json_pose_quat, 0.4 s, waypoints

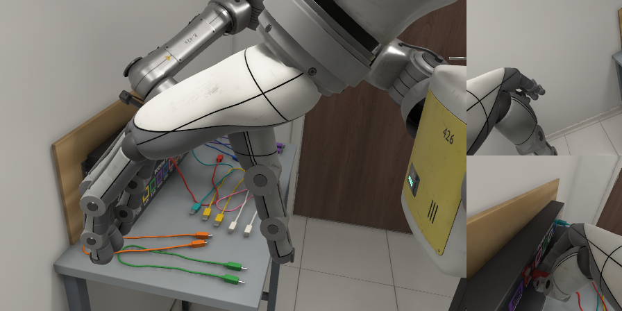R 695 -221 146, 47 -11 -88, -9 -99 8, 2, tips 16 37 134, 17 63 135, 7 49 68, -11 47 60. L 462 403 396, 0 0 -100, -100 0 0, 104, tips 9 10 133, 25 -112 135, 6 -113 135, -11 -113 131. Base. Camera 423 642 585, 6 -89 -46, -100 -9 4
{"right": {"position": [0.695, -0.221, 0.146], "rotation": [0.049, 0.968, -0.035, 0.243], "gripper": 0.002, "thumb": [0.016, 0.037, 0.134], "index": [0.017, 0.063, 0.135], "middle": [0.007, 0.049, 0.068], "ring": [-0.011, 0.047, 0.060]}, "left": {"position": [0.462, 0.403, 0.396], "rotation": [0.000, 0.707, -0.707, -0.001], "gripper": 0.104, "thumb": [0.009, 0.010, 0.133], "index": [0.025, -0.112, 0.135], "middle": [0.006, -0.113, 0.135], "ring": [-0.011, -0.113, 0.131]}, "base": [0.000, 0.000, 0.000]}

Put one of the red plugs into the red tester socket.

{"right": {"position": [0.700, -0.222, 0.146], "rotation": [0.045, 0.968, -0.037, 0.246], "gripper": 0.000, "thumb": [0.020, 0.076, 0.114], "index": [0.025, 0.025, 0.113]}, "left": {"position": [0.463, 0.403, 0.396]}}
